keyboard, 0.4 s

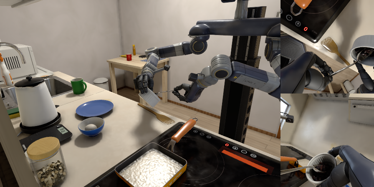R 16 309 734, 3 65 -76, -35 -71 -61, 79, tips 14 -1 126, 23 94 126, 6 92 125, -10 43 56, -22 42 51. L 146 315 775, -56 14 82, 0 -98 17, 0, tips 16 -39 123, 24 -50 125, 7 -50 125, -10 -43 55, -22 -42 51. Camera 447, -2 38 93, 100 6 0

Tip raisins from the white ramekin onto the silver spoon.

R> x15 L> a6 f20 s3 k4 j9
